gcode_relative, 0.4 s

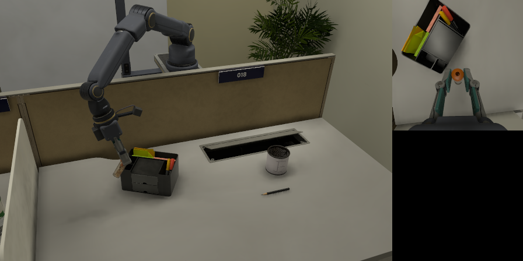R 551 -318 156, 14 28 -95, 98 7 17, 26. Camera 1469 -409 812, -80 28 -53, 32 95 1

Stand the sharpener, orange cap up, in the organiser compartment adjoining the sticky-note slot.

G91 G1 X-44.2 Y11.4 Z18.0 A14.6 B2.9 C-5.9 S24.2
